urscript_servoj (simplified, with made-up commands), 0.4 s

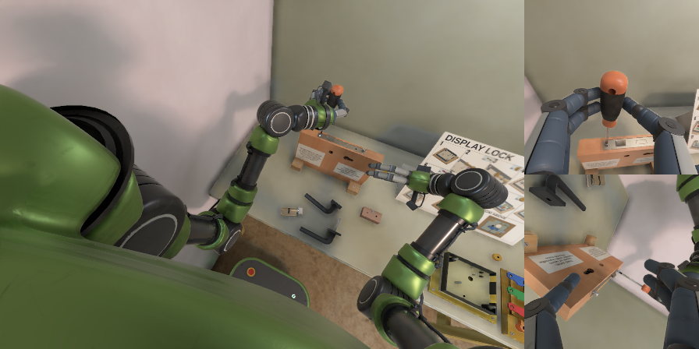R joints 12 13 110 32 -104 -104, 546 -138 232, 6 91 -41, -47 39 79, 90, tips 0 -54 145, 12 53 147, -12 53 146. L joints -8 8 129 42 -70 73, 631 72 372, 95 -12 -30, -13 -99 -1, 25, tips 0 21 144, 12 -21 146, -12 -21 146. Torso joints 637. Base. Camera 89 29 825, 43 22 -88, 46 -89 0
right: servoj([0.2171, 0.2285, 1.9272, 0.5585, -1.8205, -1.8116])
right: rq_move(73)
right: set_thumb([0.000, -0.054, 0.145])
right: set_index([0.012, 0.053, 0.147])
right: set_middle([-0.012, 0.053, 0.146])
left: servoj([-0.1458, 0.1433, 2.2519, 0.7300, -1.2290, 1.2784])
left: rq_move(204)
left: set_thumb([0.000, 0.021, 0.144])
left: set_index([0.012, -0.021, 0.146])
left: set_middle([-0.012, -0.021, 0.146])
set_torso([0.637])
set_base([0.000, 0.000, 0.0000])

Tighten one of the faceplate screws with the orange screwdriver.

right: servoj([0.2172, 0.2296, 1.9277, 0.5585, -1.8220, -1.8109])
right: rq_move(74)
right: set_thumb([0.000, -0.055, 0.145])
right: set_middle([-0.012, 0.052, 0.146])
left: servoj([0.1312, 0.3689, 1.9160, 1.4436, -1.7665, 0.8795])
left: rq_move(234)
left: set_thumb([0.000, -0.006, 0.132])
left: set_index([0.012, 0.004, 0.135])
left: set_middle([-0.012, 0.005, 0.135])
set_base([0.000, 0.000, 0.0006])
